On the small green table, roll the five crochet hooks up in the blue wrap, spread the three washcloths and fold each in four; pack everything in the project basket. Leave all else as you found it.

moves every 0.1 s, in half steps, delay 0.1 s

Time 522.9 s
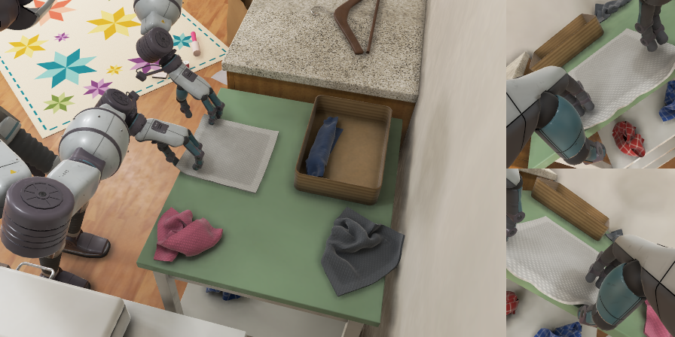C550 R452764479527596494594473477044t521526653i530590655m506590655e401687378 L458765528510599497407510536062t521483653i530401655m506401654e420669647

L486508503492500486500
L490506503493500488500
L492504502497500490500
L496502500499500494500
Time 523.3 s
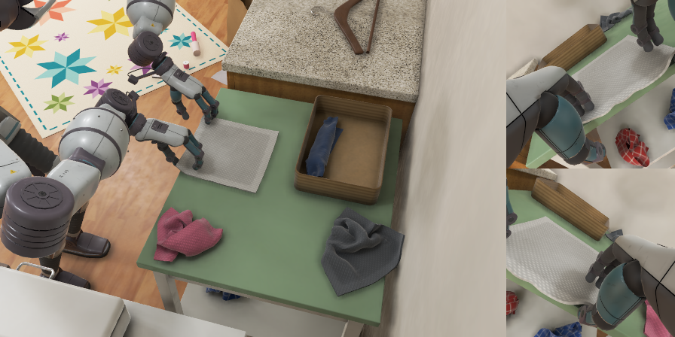C550 R452763479527596494594473477044t521526653i530590655m506590655e401687378 L456766529520598492409521536062t521483653i530401655m506401654e417674650

L497502499498500496500
L500502500
hold
hold
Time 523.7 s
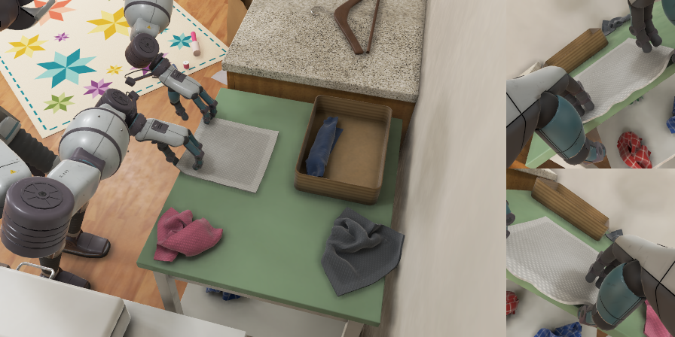C550 R452763479527596494594473477044t521526653i530590655m506590655e401687378 L455766529523597491410525535062t521483653i530401655m506401654e416676650

hold
R497500499t500498500i499502500m500502500e506490506 Lt500499500i500501500m500501500
R496502500499500498500t500494500i499505500m500506500e515472510 L503500501499500498500
R492504502498502496500t500492500i500507500m500508500e528454523 L503502501497500495500
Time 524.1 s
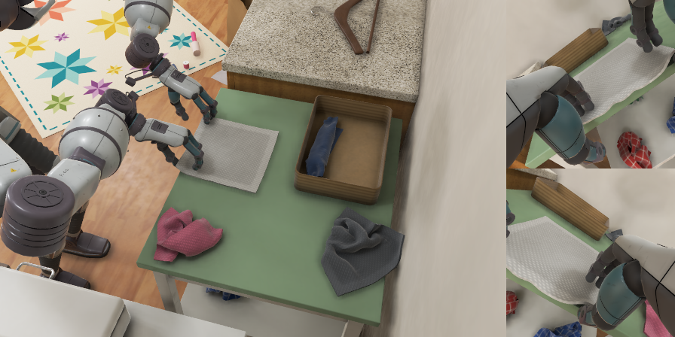C550 R451764479527596494593473477046t521525653i530592655m506591655e401686378 L455766529523597491410525535061t521483653i530401655m506401654e416676650

R488504502497502495500e537438535 L503502501496500493500
R483506502496502493500e544424545 L504504503498500492500
R481506499496502493500e547418559 L504504503497500490500
R481510499496502493500e549420571 L503504501494498489500
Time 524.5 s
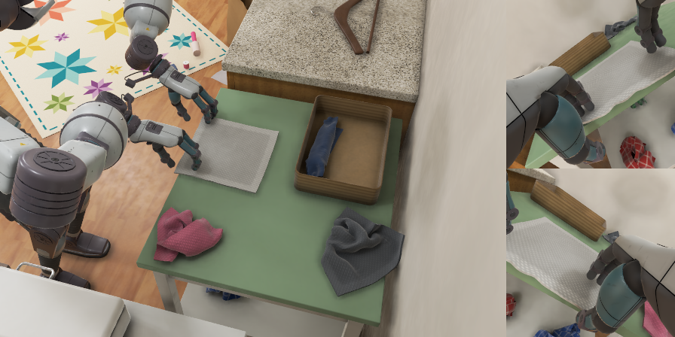C550 R449765479532595492592467477060t521518653i530598655m506598655e408674385 L456767529528595489411530535060t521482653i530402655m506402654e416677651

R481510499496502493500e548424581 L504504500494498489500
R482510500495502491500e548430590 L507504501496500488500
R484512500495500491500e543442593 L505504502497500490500
R486512499496500493500e533460580 L503504501495500491500e489520506
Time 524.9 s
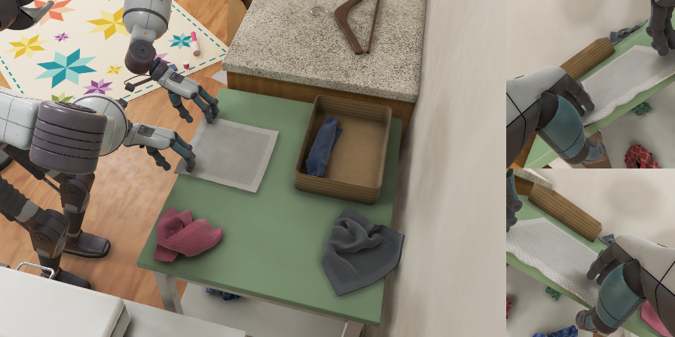C550 R445767479538592491589461477060t521518653i530598655m506599655e418658401 L458768529536592487414538533060t521482653i530402655m506402654e415680651

R488508499497500495500e525474564 L504502500495500491500e486524508
R490506498498502496500e516488543 Le490518503
R495504498498502496500e511496528 L500502500498500496500
R497502499
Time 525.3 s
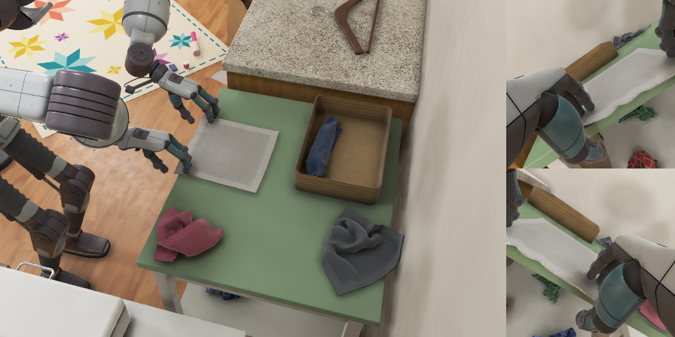C550 R443768478542590489587457477060t521518653i530598655m506599655e424652414 L459768529540590485416543532060t521482653i530402655m506402654e413684652

L500502500
hold
L500500500
Rt500501500m500499500
hold
R500502500 L500502500
L500504500
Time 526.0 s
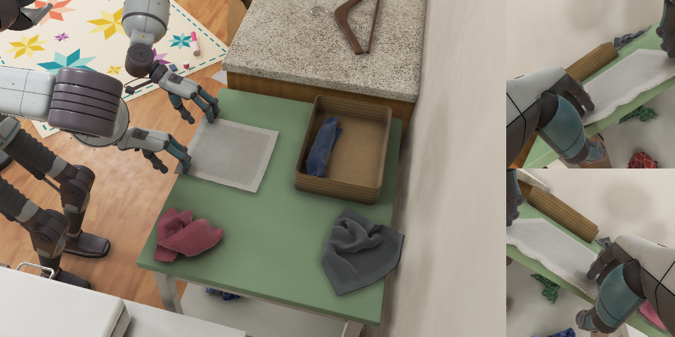C550 R443769478542590489587456477059t521518653i530598655m506598655e424652416 L459768529541590484416544532060t521482653i530402655m506402654e412685653

R500504500 L500504500
hold
L500502500
R498502501 L498504501
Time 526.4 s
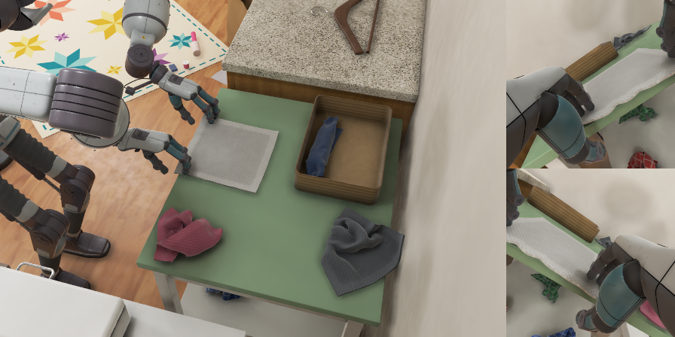C550 R443769478542590489587456477059t521519653i530598655m506598655e424653416 L459769529541590484416544532060t521482653i530402655m506402654e413685653

R496502502 L496504502
R495502503 L494504501
R495502503 L492502502
R492504502 L488502504
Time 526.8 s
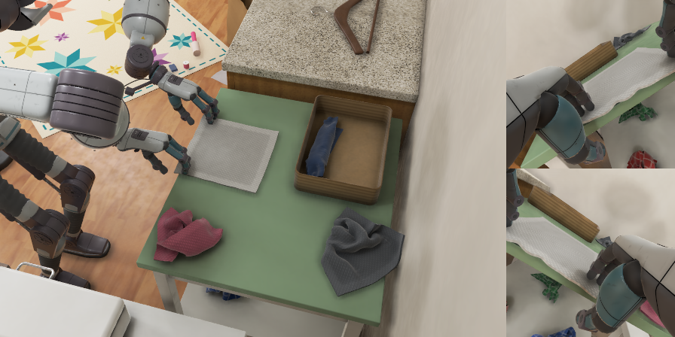C550 R442770479542590489587456477059t521519653i530598655m506598655e425653416 L458769529541590484416544532060t521482653i530402655m506402654e412686653

R492502502 L488504504
R490502503i500499500 L488504504
R492502502 L490504503
R495504503 L493504504
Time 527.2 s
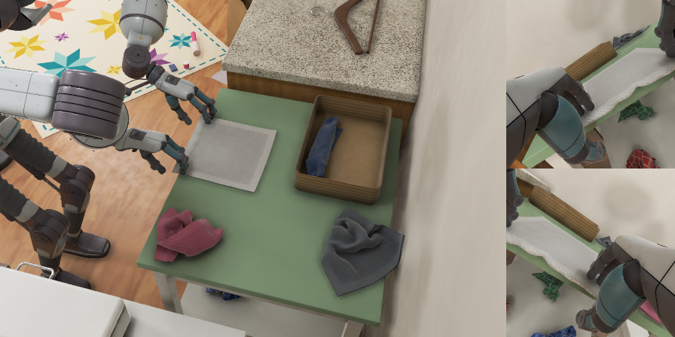C550 R441770479543590489587456477059t521519653i530598655m506598655e425655417 L456770530541590484416544532061t521482653i530402655m506401654e411686653

R496502502m500499500 L495502503
R498502501 L496502502
L498504501
R500502500m500498499 Lm500502500
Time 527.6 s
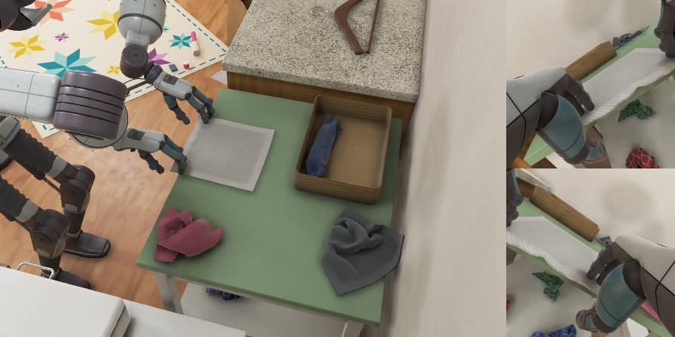C550 R439770479543590489587456477059t521519653i530598655m506598655e425655417 L454770530541590484416544532061t521482653i530401655m506401654e411687654

hold
hold
Re501496506 Lm501503500
Rt500502500i500498499m500498500 L502502499t500498500i500502500m500503500
R504498498t500503500i500498500m500499500 L505498493501498502500i500501500m500501500
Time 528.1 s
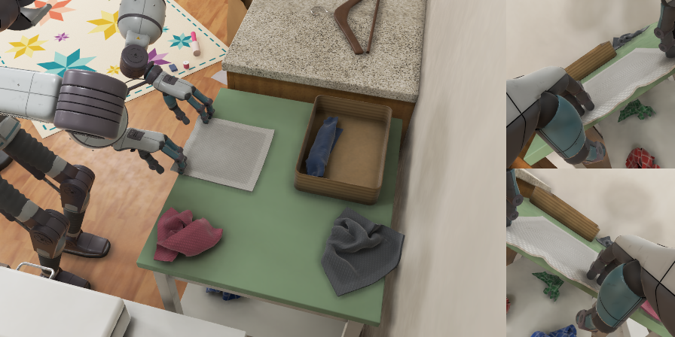C550 R439770480543590489587456477058t521519653i530598655m506597654e425655418 L454770530541590484416544532061t521482653i530401655m506401655e411687654

R510496497501498502500t500507500i500495500m500498500 L509496486t500494500i500504500m500502500
R518494495t500502500i500497500 L518494486t500498500i500503500m500503500
R524494494t500501500i500499500 L524494490t500496500i500505500m500505500
R524496494t500506499i500496499m500497500 L524496494t500496500i500505500m500505500
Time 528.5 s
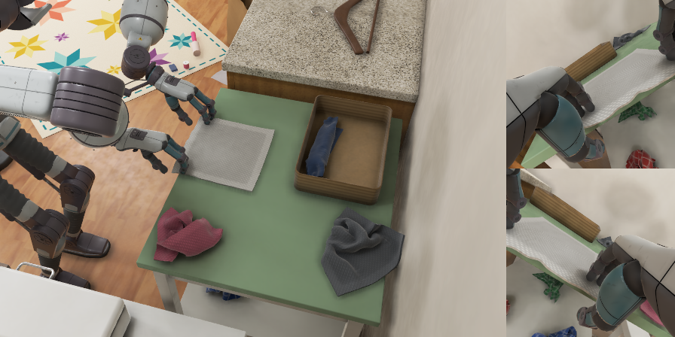C550 R441770479542590489587456478051t521523653i530593654m506595654e425653417 L456769529541590485416544531054t522478653i530404655m506403655e413687652

R522498495t500502500i500497500 L522496495i500505500m500505500
R520498496t500503500i500496500m500496500 L519498497t500496500i500504500m500505500
R516496496t500502501i500497501m500496501 L515498499m500501500e509492491
R510498497t500503500i500496500m500496500 L511500499t500492498i500505499m500502499e508492494
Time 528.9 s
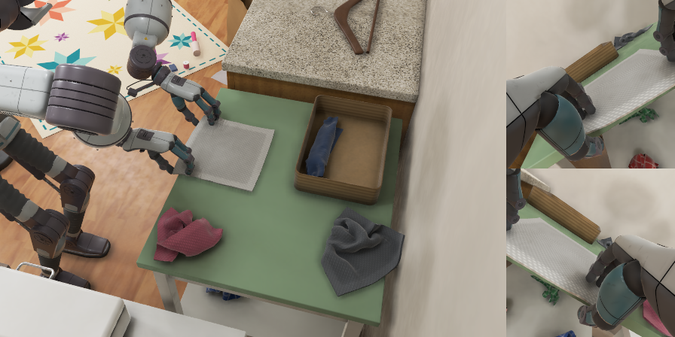C550 R446769478542590489587457478044t521526653i530590654m506592654e424650416 L461768527540590485415543531043t522474653i530411655m506410654e414686651

R508500498t500504500i500496500m500495500 L506500499t499498500i500503500m500503500e504496495
R504498500t500504500i500495500m500495500 L502496499t499497500i500504500m500505500
R500492500t500504500i500496500m500495500e496498488 L500492500t500498501i500503501
R500488500t500504500i500496500m500495500e495500487 L498488501t500496500i500505500m500505500
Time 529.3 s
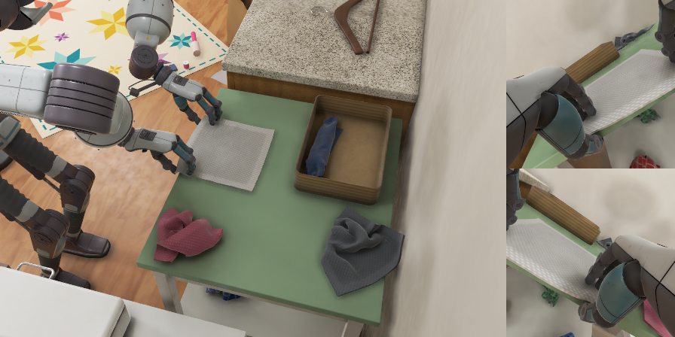C550 R448768478542590489587457478034t522531653i530584655m506586654e423649415 L462768527541590485415543531035t521470653i530415655m506414654e415685650

R500488500t500504500i500495500m500495500e495498491 L500488500t500496500i500505500m500504500
R500490500t500504500m500495500e495500491 L503490501t500496500i500505500m500505500
R503492501t500504500i500495500m500495500e494504485 L505492502t500496500i500505500m500505500
R504494500t499504500i500496500m500496500e495504487 L504494500t500496500i500504500m500505500
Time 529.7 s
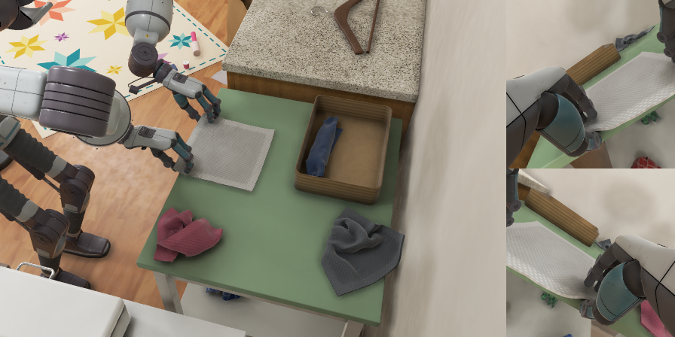C550 R448766478542590489587456478025t522535653i530579655m506580654e422649412 L462766527541590485416543531026t521466653i530420655m506419654e415683651

R504494498t499504500e496498493 L504494498t500496500m500504500
R502496499t500503499i500498499e499498498 L502496499t500497499i500503499m500501500
Rt500501500i500499500 Lt500492498i500507498m500502499
Rt500502500i500499500 Lt500498500i500502500m500502500
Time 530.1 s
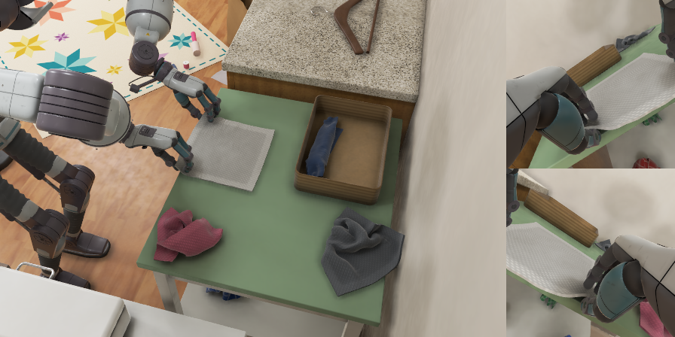C550 R448765477542590489587456478016t521540653i530575654m506576654e421649410 L463764527541590485416543531015t522460653i530425654m506424654e415683651

Rt501506498i500496499m500498499 Lt500502500i500498500m500500501
Rt500502500i500498500m500497500 Lt500498500i500501500m500501500
Rt500501500m500499500 Lt501490497i500506498m500504498
Rt500505499i500497499m500499499 Lt501485496i500510497m500506498
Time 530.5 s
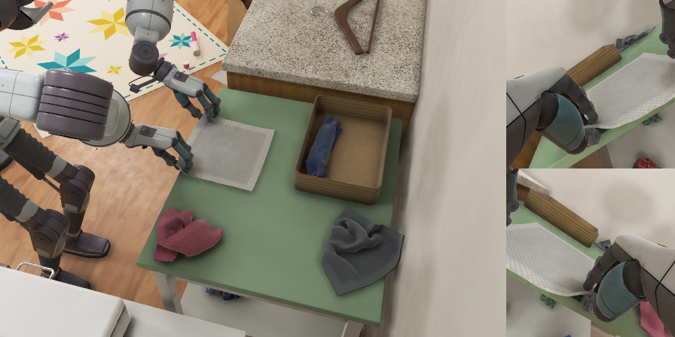C550 R448765477542590489587456478010t522543652i530573654m506574654e422649411 L463764527541590485415543531011t522458652i530428654m506425654e415683651

Rt500500501i500500501m500499500
Rt500501500i500499500
R498502501t500504499i500496499m500498500 L498502501t500492497i499506498
Rt500501500i500498500m500499500 L496502502t501491497i499507498m500501500
R498502501t500502501i500497501m500496501
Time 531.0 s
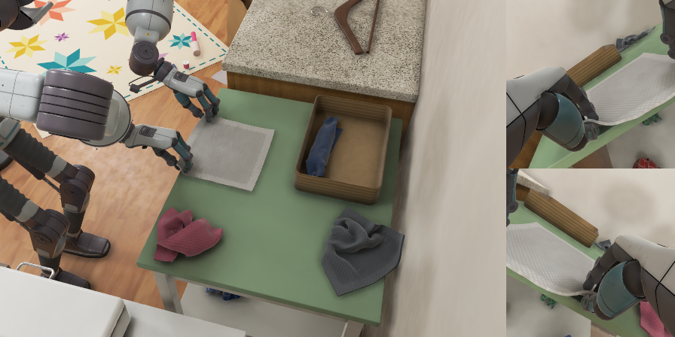C550 R448765478542590489587457478006t522545652i530571654m506573654e422649411 L463765527541590485415543531000t522451651i530431653m506430653e415683651

Ri500498501 Lm500501500
Rt500503500i500495500m500495500 L500502500i500508498m500502500
Rt500505500i500494500m500494500
Ri500493499m500494500 Lt501490497
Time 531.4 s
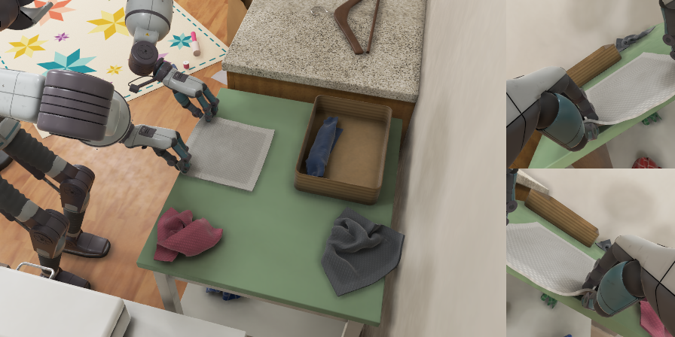C550 R448765478542590490587457478002t522546653i530568655m506569655e422649411 L463765528541590485415543531000t522451651i529431653m506432653e414683651

Rt500506500m500494500 Lt501489497i500508497
Rt500507498i500492498m500498499 Lm500501499
Rt501514496i499487496m500496498 Li500509497
Rt502521493i499483494m501494497 Lt501489496m500502499
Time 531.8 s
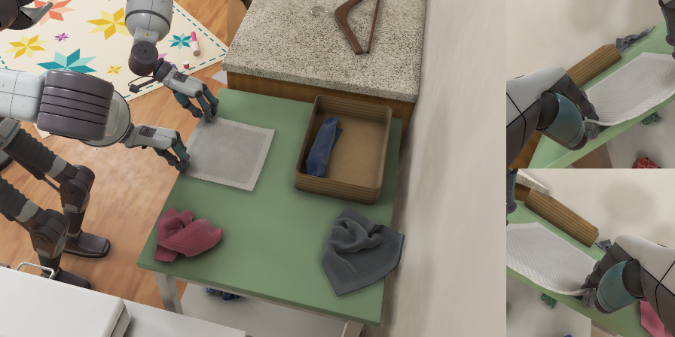C550 R448765478542590490587457478000t521547655i530567656m506564655e422649411 L463765528541590485415543531000t522451652i530431654m506433653e414683651

Rt502522492i498484494m501494497
hold
Lm500501500
hold
hold
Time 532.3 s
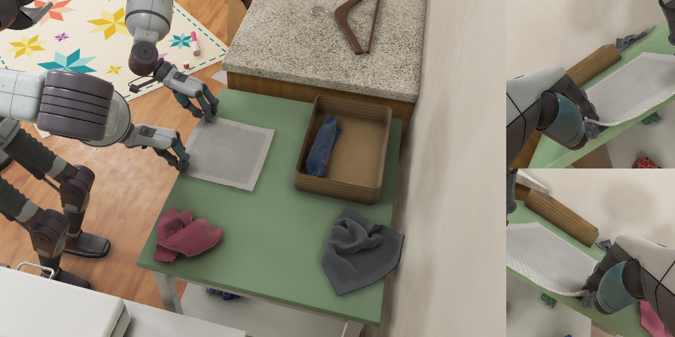C550 R448765478542590489587457478000t521547654i529565655m506562654e422649411 L463765528541590485415543531000t522451652i530431654m506433652e414683651

hold
R504496498 L504494500501498502500
R507490496500500504500 L508490498502498504500
R512482496501500506500t502521493 L513484495503500505500
R516478496502500508500t502522492 L515478494504500507500
R521472493503500510500 L520470491505500509500
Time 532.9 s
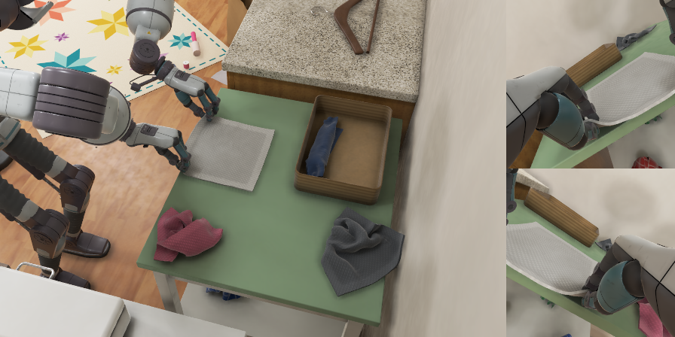C550 R449763477540591490588459478000t521547654i529565655m506562654e420646409 L464763527539591486414541531000t522451652i530432654m506434652e415682651

R525466491504500512500 L524466490504500512500
R528466492503500514500 L528466489505500513500
R531470490504500516500t502522493e467470459 L531470490506500515500
R533474489504500516500e464496440 L535474488506500515500e522464482
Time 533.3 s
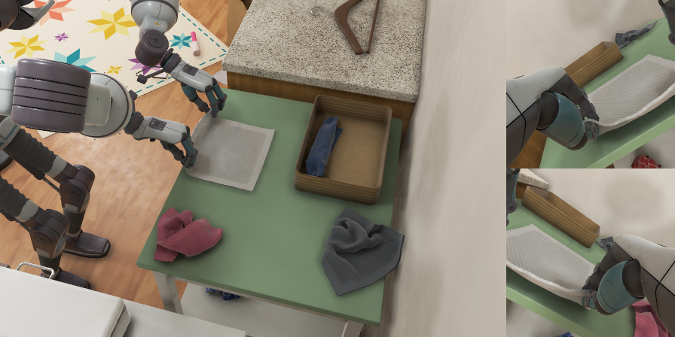C550 R454757476532594491591467477000t521547654i529565655m506562654e415637404 L469757525531594489411533532000t522451652i530432654m506434652e417676649

R536476487506498515500e463510434 L536478487506500515500t501488496e524464478
R538478487505498513500e467512443 L537478485506502515500e523466479
R540480486505498513500e473504458 L538480487505502513500e524468478
R539482488504498516500e475506461 L540482490505500513500m500501500
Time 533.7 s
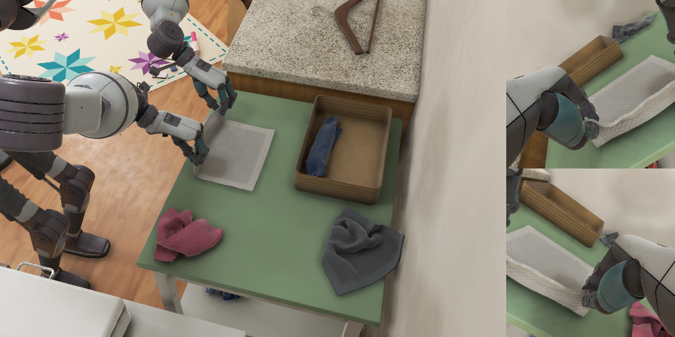C550 R461752473521597494595478477000t521547654i529565655m506562654e408637392 L476752523521598493408522534000t522451652i530432654m506434652e422669645

R540482490504498516500e479510468 L538484491506500515500i499510497
R541486487506498515500e482506475 L541484487506500515500
R540492486506500515500 L540490486506500515500
R544494488505500513500 L542494485506500515500t501487496m500502500
